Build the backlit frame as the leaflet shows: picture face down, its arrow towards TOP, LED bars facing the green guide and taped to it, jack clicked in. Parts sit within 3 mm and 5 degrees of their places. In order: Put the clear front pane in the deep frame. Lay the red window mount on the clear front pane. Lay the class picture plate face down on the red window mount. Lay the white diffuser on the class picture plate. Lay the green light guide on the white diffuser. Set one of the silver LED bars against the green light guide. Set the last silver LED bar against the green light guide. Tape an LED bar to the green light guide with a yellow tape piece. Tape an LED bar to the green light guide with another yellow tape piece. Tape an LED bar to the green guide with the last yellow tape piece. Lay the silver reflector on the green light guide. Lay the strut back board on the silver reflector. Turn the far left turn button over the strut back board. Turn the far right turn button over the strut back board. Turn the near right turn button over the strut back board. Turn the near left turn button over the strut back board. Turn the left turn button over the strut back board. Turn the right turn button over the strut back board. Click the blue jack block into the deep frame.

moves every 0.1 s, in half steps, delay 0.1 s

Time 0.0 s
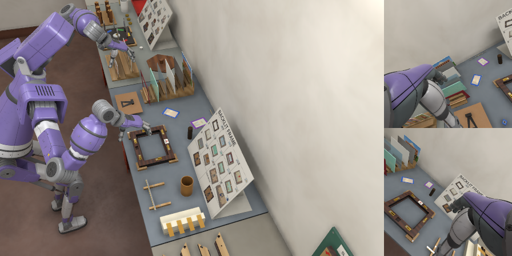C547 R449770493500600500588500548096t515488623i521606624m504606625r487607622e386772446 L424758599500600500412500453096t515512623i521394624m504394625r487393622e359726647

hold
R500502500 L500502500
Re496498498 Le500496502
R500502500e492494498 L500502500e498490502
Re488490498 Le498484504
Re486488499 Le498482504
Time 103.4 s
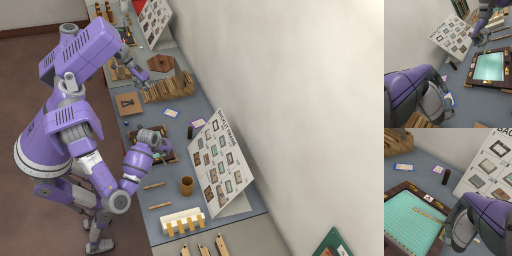C547 R473828519478597511589515543000t517536606i519554608m507543568r490542560e436802433 L447799596507600497411508545005t517468606i518439608m507457574r490460566e354747637

R496528604481514476500
R499526597482514477500
R501516559489510483500
hold
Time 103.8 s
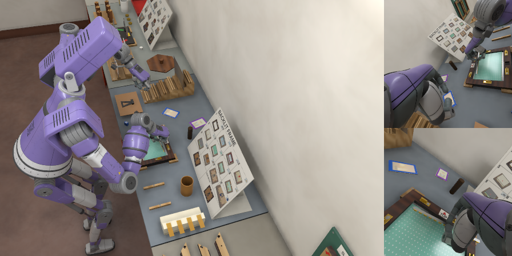C547 R472834540495600498595505531000t517536606i519554608m507543568r490542560e439811463 L447799596508600497411508545005t517468606i518439608m507457574r490460566e354747637

R501500498
R501500498
R502502501502500501500
R506508500511500504500
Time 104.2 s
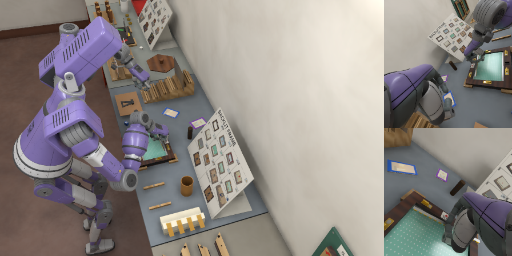C547 R473834540496600499595504531000t517536606i519554608m507543568r490542560e439811463 L447799596508600497411508545005t517468606i518439608m507457574r490460566e354747637

R511516499519500506500
R513518500523502508500
R512518502523502508500
R508516503513502505500
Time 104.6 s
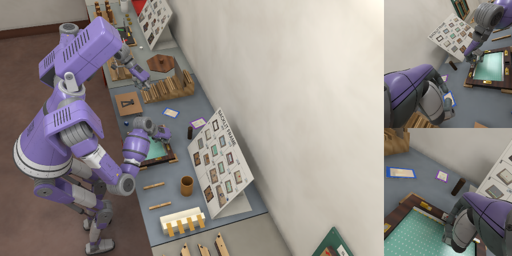C547 R475837541490599514595505531000t517536606i519554608m507543568r490542560e435812457 L447799596508600497411508545005t517468606i518439608m507457574r490460566e354747637

R506512500
R506506502
R508502503
R506504502502500501500
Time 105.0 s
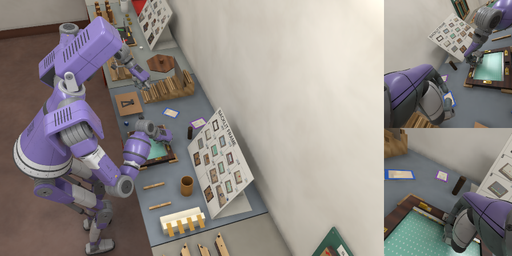C547 R476839542490598516595505531000t517536606i519554608m507543568r490542560e435812457 L447799596508600497411508545005t517468606i518439608m507457574r490460566e354747637

R504506501504500501500
R501506498
R501504498502502501500
R500504500
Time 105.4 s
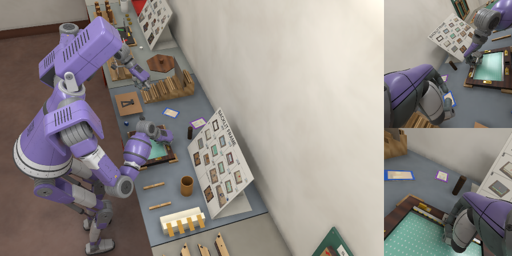C547 R477840542490598518595505530000t518536606i519553608m507543568r490542560e434812456 L447799596508600497411508545005t517468606i518439608m507457574r490460566e354747637

R500504500498500499500
hold
hold
Rt500501500i500499500
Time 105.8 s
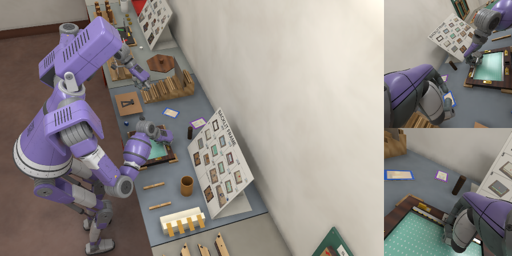C547 R477840542490598517595504530000t518535607i519553607m507543568r490542560e434812457 L447799596508600497411508545005t517468606i518439608m507457574r490460566e354747637

Rt500501500i500500501
Rt500499500i500501500
Rt500498499i500502500
Rt500497499i499504500
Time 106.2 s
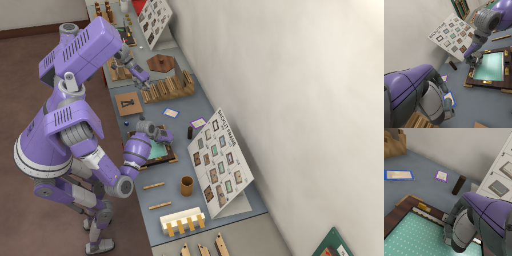C547 R477840542490598517595504530000t518535607i519553607m506543568r490542560e434812457 L447799596508600497411508545005t517468606i518439608m507457574r490460566e354747637

Rt500496500i499504501
R500502500i499506501
Rt500499501i499506502
R500500500i499506502
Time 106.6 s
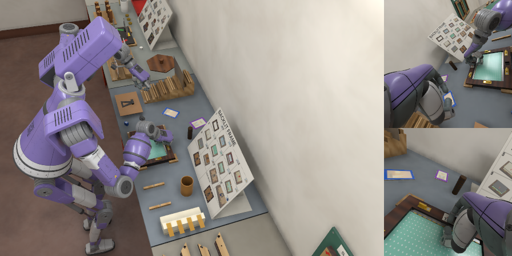C547 R477840542490598517595504530004t517531607i519557606m506543568r490542560e434812457 L447799596508600497411508545005t517468606i518439608m507457574r490460566e354747637

R500496500t500501500i499505502
R502486501
R502470501e516494503
R500470500m500500503r500499503
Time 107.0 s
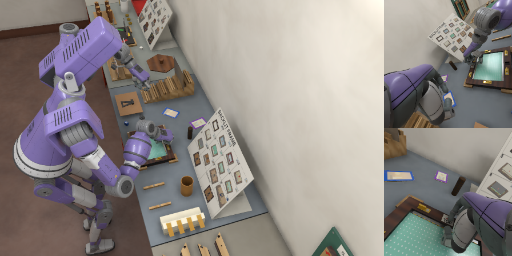C547 R477837542490598517595505530006t517532607i518562608m506543568r490542560e436812457 L447799596508600497411508545005t517468606i518439608m507457574r490460566e354747637

Rm500500505r500499504
Rm500500505r500499505
Rm500500502
Rm500500502r500500502
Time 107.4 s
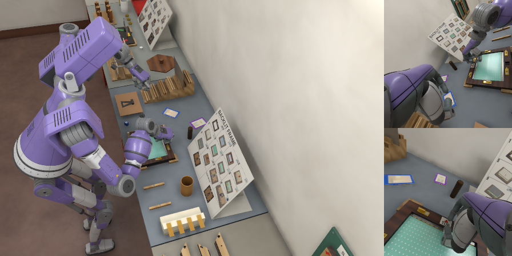C547 R477835542490598517595505530006t517532607i518562608m506543573r490540565e437811457 L447799596508600497411508545005t517468606i518439608m507457574r490460566e354747637

R500488500r500500501
R500470500r500500501
R500468500
hold
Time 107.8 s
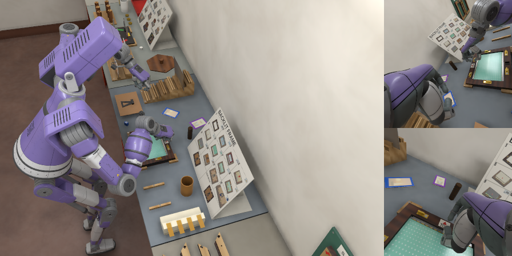C547 R477831542490598517595505530006t517532607i518562608m507543574r490540566e438811458 L447799596508600497411508545005t517468606i518439608m507457574r490460566e354747637

hold
hold
B500499500
B500495500
R500498500 B500488500
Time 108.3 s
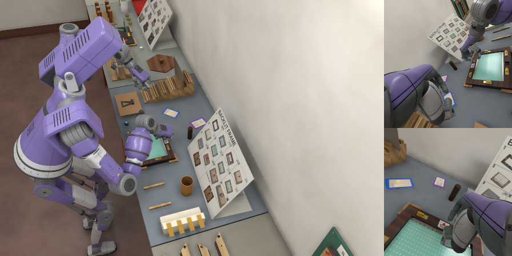C547 R477830541490598517595505530006t517532607i518562608m507543574r490540566e439811458 L448799596508600497411508545005t517468606i518439608m507457574r490460566e355747636

B501482500
B501477500
B501473500
B502469499
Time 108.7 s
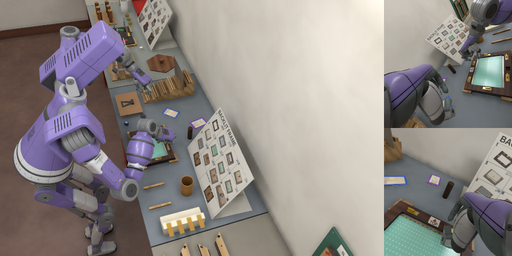C547 R480830532490598517595505530006t517532607i518562608m507543574r490540566e442811449 L451799587508600497411508545005t517468606i518439608m507457574r490460566e358747628

B502467499
B501465500
B501464500
B502466500
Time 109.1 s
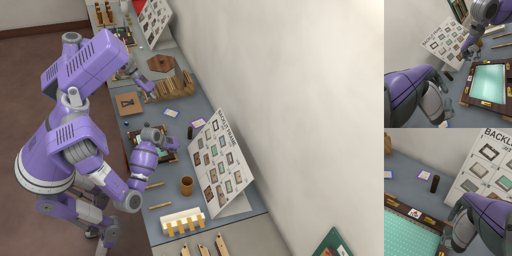C547 R486830518490598517595505530006t517532607i518562608m507543574r490540566e447811435 L457799572508600497411508545005t517468606i518439608m507457574r490460566e364747614

B502468499
B501471499
B501475500
B501479500
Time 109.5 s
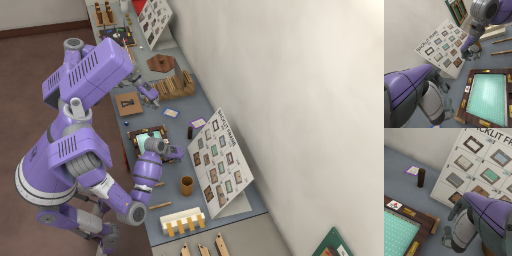C547 R491830506490598517595505530006t517532607i518562608m507543574r490540566e452811423 L461799560507600497411508545005t517468606i518439608m507457574r490460566e368747602

B501485500
B500491500
hold
hold
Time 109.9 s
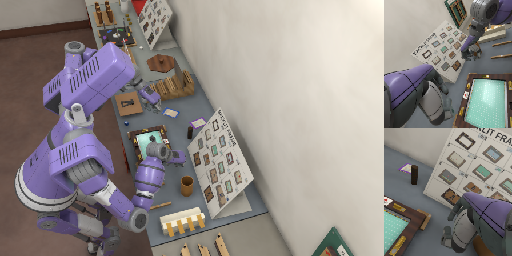C547 R492830501490598517595505530006t517532607i518562608m507543574r490540566e454811418 L463799556507600497411508545005t517468606i518439608m507457574r490460566e370747597

hold
hold
hold
hold
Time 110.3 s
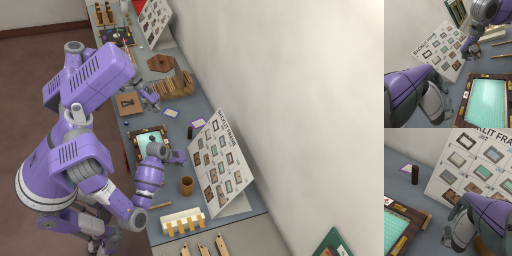C547 R492830502490598517595505530006t517532607i518562608m507543574r490540566e454811419 L463799556508600497411508545005t517468606i518439608m507457574r490460566e370747597

hold
hold
Rt501497505i499505507
Rt500484515i497519516
Rt501467517i497534515
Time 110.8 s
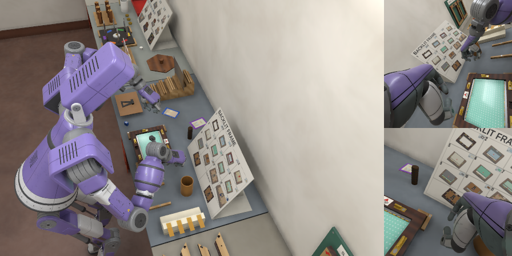C547 R492830502490598517595505530014t518527613i516569617m507543574r490540566e454811419 L463799556508600497411508545005t517468606i518439608m507457574r490460566e370747597

Rt500463511i499535507
Rt499473502i501521500
Rt497486498i501510498
hold
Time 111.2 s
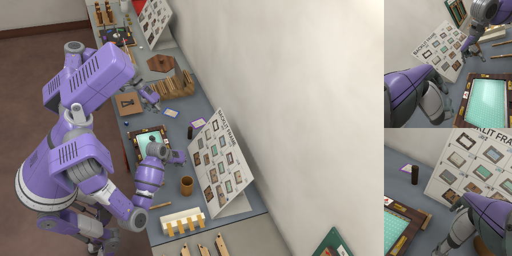C547 R492830502490598517595505530068t517490624i515604624m507543574r490540566e454811419 L463799556508600497411508545005t517468606i518439608m507457574r490460566e370747597

Ri500502500
hold
hold
Lt501500501i500499501
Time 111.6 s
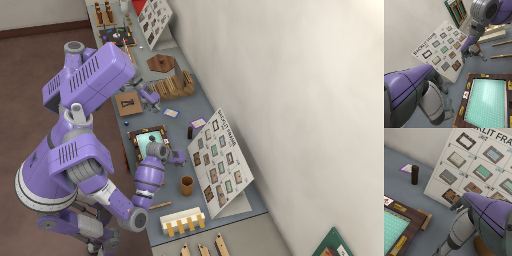C547 R492830502490598517595505530072t516488623i515606624m507543574r490540566e454811419 L463799556508600497411508545005t517468606i518439608m507457574r490460566e370747597

Lt517492503i499487507m499500509r500500503
Lt538476498i500457510m498483538r499498522
Lt545459486i501434497m495435549r496466551
Lt530448473i508439485m499402523r493413540
Lt502449467i509462480m500409488r493399505
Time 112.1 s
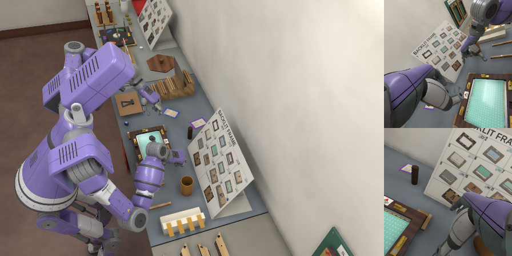C547 R492830502490598517595505530072t516488623i515606624m507543574r490540566e454811419 L463799556508600497411508545023t561439602i518383615m503419624r488446608e370747597

Lt489466477i507484488
Lt493485488i503498498m501490492r500482489
Lt498501501i496516514m500513510r501502501
Lt498519511i491546527m499557521r502532518
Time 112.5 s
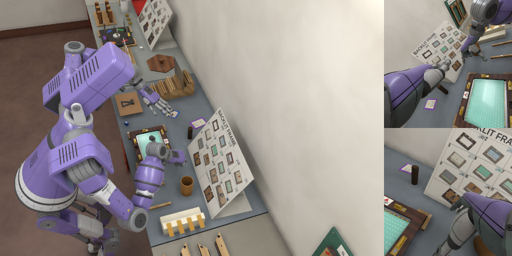C547 R492830502490598517595505530072t516488623i515606624m507543574r490540566e454811419 L463799556508600497411508545026t559397574i526360601m504352607r483361603e370747597

Lt487533514i491575524m500593494r504578506
Lt474543507i496573511m502586461r506591468
Lt469539496m504547455r506562448
Lt476528494i501517497m502512474
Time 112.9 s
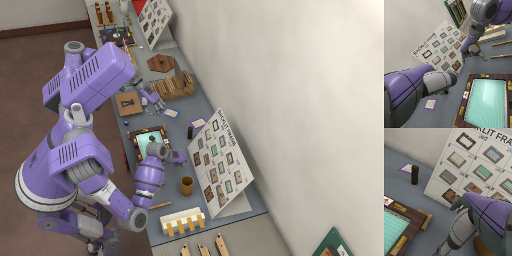C547 R492830502490598517595505530072t516488623i515606624m507543574r490540566e454811419 L463799556508600497411508545000t540434587i516438628m505452593r489453595e370747597

Lt487514495i500504499m500502492r501502485
Lt495504496i500503499m500501494r500500495
R500496494500496500500t500509501i500497501 L501506504499496497500t498501497m500500495r500500498
R499484472504480501500t500514502i500491502 L499522521492484491500
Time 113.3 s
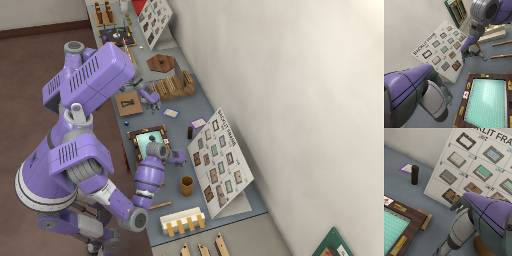C547 R492830502490598517595505530071t516488623i515606624m507543574r490540566e454810418 L463799556508600497411509545000t523455581i517451625m506457576r490459567e370746597

R498474451506468500500t500516501i500489501 L496538537488476485500i500501500
R496470437509464499500t499513500i499488500 L494544542487472483500
R496470437509464499500t499511500i499489500 L495542540489472482500
R496476444509470499500t500512500i500488500 L495538534491474484500
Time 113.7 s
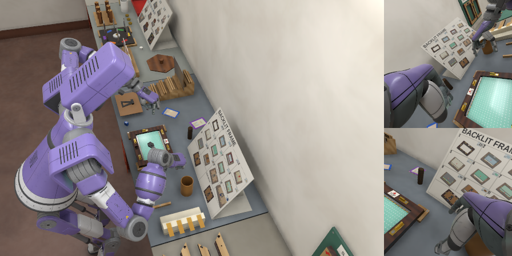C547 R491824491486597519586502551046t515507625i515591625m507543574r490540566e454804400 L463807564519598491406521527000t521456580i517452624m506457574r490459566e364740596

R497480453509476499500t500514500i500488500 L497530528491480489500
R498484455507476498500t500511500i500489500 L497528527491482489500
R499486458508478496500t500509500i500488500 L498526525493482489500
R500488462508482496500t501503499i501494499 L497522520492484491500
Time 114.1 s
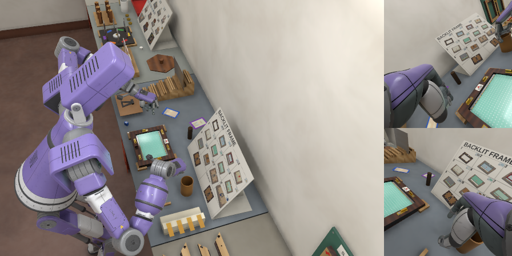C547 R491820480484596522574497567024t515521625i515577625m507543574r490540566e452796385 L462814570530595488406531511000t521456580i517453624m506457574r490459566e362741595

R499490464507482498500t502521494i503477494m500500498r500500498 L497522520492484491500
R499490464507480498500t500502500i500496500m500501500r500499500 L497526520494484492500
R501492460509478497500t500512497i501487497m500500499r500500499 L499528523493482489500
R503494461510478495500t499491503i499508503m500500501r500500501 L497528522493482489500
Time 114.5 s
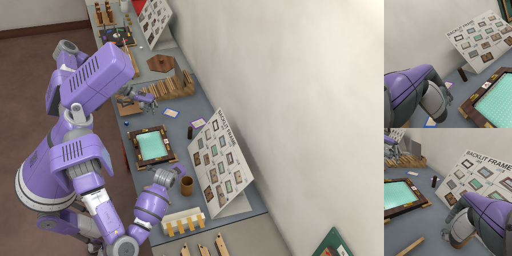C547 R490818472483595525563491577006t516532623i516562624m507544573r490540565e450787374 L462819574538592487408538497000t521456580i517453624m506457574r490459566e360746595

R501494458510478495500i499506502 L497526520492484491500
R501496446513472494500 L497518514494490494500
R503498435515468492500t500497500 L498506506
R505498428516466491500
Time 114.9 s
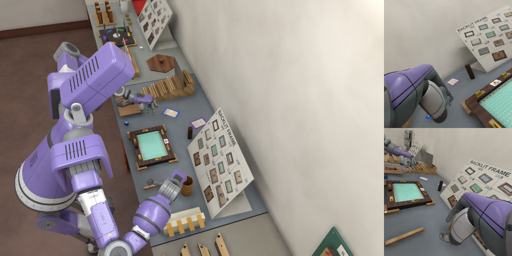C547 R491816462482594530547481586015t515526625i515568626m507543574r490540566e445776365 L462823578545589487411543487000t521456580i517453624m506457574r490459566e361747595

R504500425516466489500
R502502425516468489500
R502504425516468491500
R502504425516470491500
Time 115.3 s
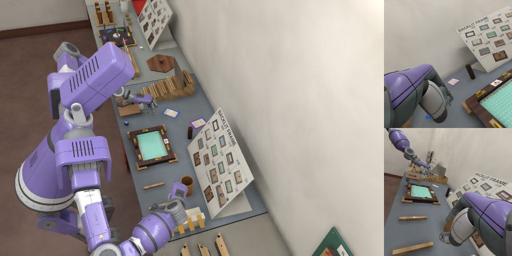C547 R492816445482591537523467592015t515525624i515568626m507543574r490540566e439773361 L462823578545589487411543487000t521456580i517453624m506457574r490459566e361747595

R500506424514472490500
R500508424512474489500
R500510424512476489500
R500510426513476487500
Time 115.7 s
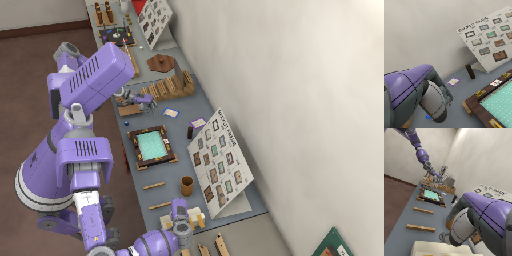C547 R492817429482588544502456590015t515525624i515568626m507543574r490540566e436776362 L462823578545589487411543487000t521456580i517453624m506457574r490459566e361747595

R498512430511476487500e509504505
R500514432511474485500e516504508
R500516439514474484500
R498512461508482488500
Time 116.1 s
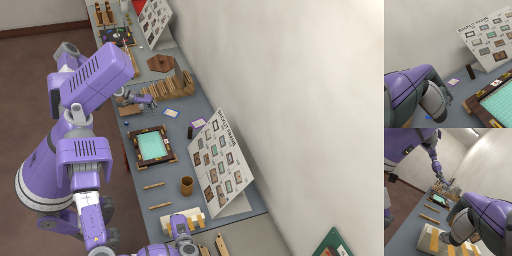C547 R493819415484586549484449585015t515525624i515568626m507543574r490540566e438777362 L462823578545589487411543487000t521456580i517453624m506457574r490459566e361747595

R498506487501490496500
L500500500
hold
R497500501500500500500
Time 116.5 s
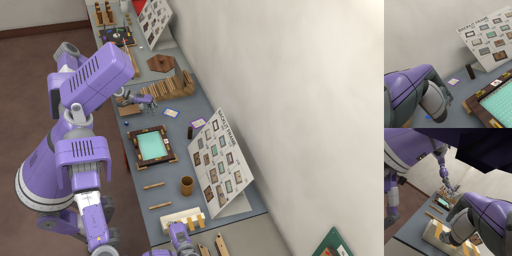C547 R493821410484585551474447581015t515525624i515568626m507543574r490540566e440779364 L462823578545589487411543487000t521456580i517453624m506457574r490459566e361747595

hold
R500508500
R500522500
R497528501
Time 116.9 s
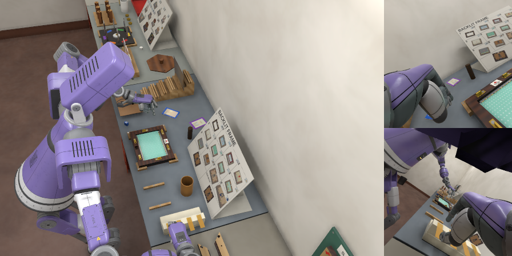C547 R492822410484585551474447581015t515525624i515568626m507543574r490540566e440780365 L462823578545589487411543487000t521456580i517453624m506457574r490459566e361747595

R497528501
R498522506
R498510512
R496504511
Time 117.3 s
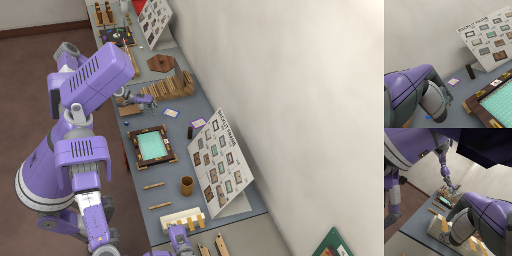C547 R492827411484585551474447581015t515525624i515568626m507543574r490540566e440782366 L462823578545589487411543487000t521456580i517453624m506457574r490459566e361747595

hold
R499500502
hold
hold
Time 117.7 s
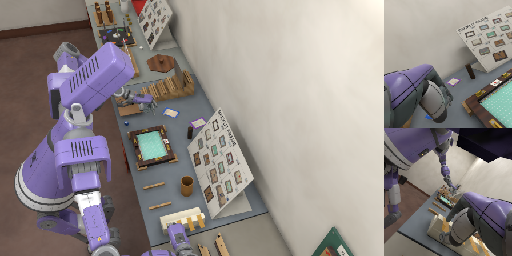C547 R491827413484585551474447581015t515525624i515568626m507543574r490540566e439783366 L462823578545589487411543487000t521456580i517453624m506457574r490459566e361747595

R500498500t500505500i500494500
R501494498
R501492498t500505500i500494499
R501492498t500504500i501493500
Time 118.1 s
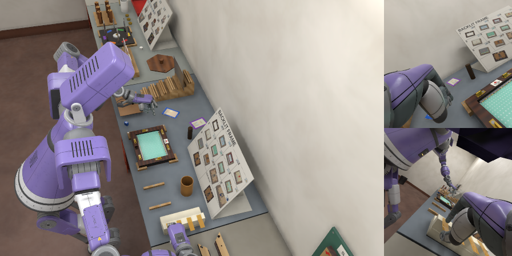C547 R491827412484585551474447581009t515529624i515563626m507543574r490540566e439782366 L462823578545589487411543487000t521456580i517453624m506457574r490459566e361747595

R501492498t500503500
R501492498t500503500i501495500
R500494500t500504500i501494500
R500496500t500504500i501494500
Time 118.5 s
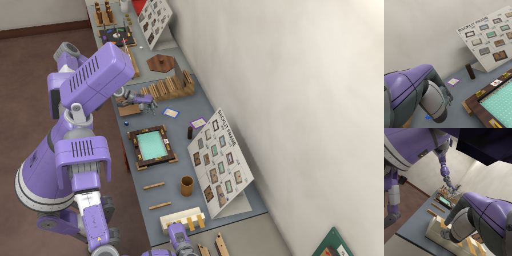C547 R492825412484585551474447581002t515533624i516557626m507543574r490540566e439781365 L462823578545589487411543487000t521456580i517453624m506457574r490459566e361747595

R500496500t499504500i500495499
Rt500504500
R501500498t500504500
R501502496t500505500i500501500
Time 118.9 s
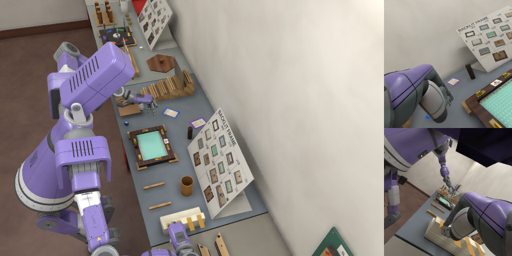C547 R492824412484585551474447581000t515538624i517552625m507543574r490540566e439781365 L462823578545589487411543487000t521456580i517453624m506457574r490459566e361747595

Rt500505500
Rt500503499i500497499
R499498502t501506497i502491497m500500498r500500498
R499492504t501510495i502487495m500500497r500500497
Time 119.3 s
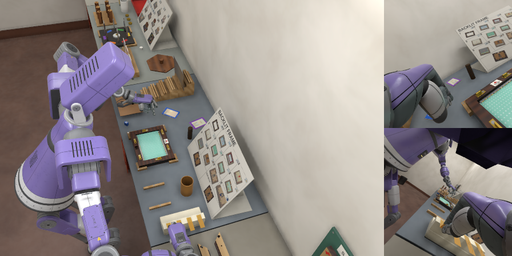C547 R492825412484585551474447581000t515540625i516553626m507543574r490540566e439781365 L462823578545589487411543487000t521456580i517453624m506457574r490459566e361747595

R499484504i502489496m500500497
R497480508m500500497r500500497
R496474511m500500497r500500497e496482488
R496468513m500500497
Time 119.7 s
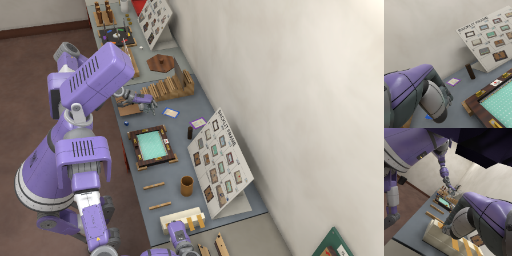C547 R491821413484585551474447581000t515541624i517551625m507543570r490540562e438779363 L462823578545589487411543487000t521456580i517453624m506457574r490459566e361747595

R496458511m500500497r500500497
R496456518500502500500m500500497
R492470550497504501500
R486490586496506501500m500500497r500501498
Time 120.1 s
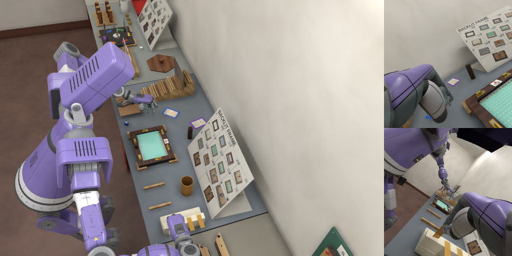C547 R490813417485585550475448581000t515541623i517551625m507544566r490540559e437776361 L462823578545589487411543487000t521456580i517453624m506457574r490459566e361747595

R484502604496506501500e500512506
R485504607497506501500e511516512
R485504609498506499500t502510497m500501499r500501499e517524518
R485504609498504499500e521530524
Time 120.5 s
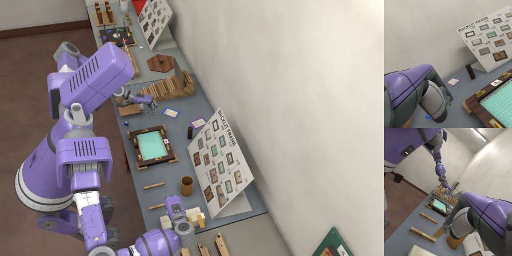C547 R487813439486587548479450584000t515541623i517551625m507544564r490541557e439780364 L462823578545589487411543487000t521456580i517453624m506457574r490459566e361747595

R485502607498504499500e527534532
R486502609498504499500r500501499e531538540
R486502609498504499500e535540546
R486502609498504499500e537540553
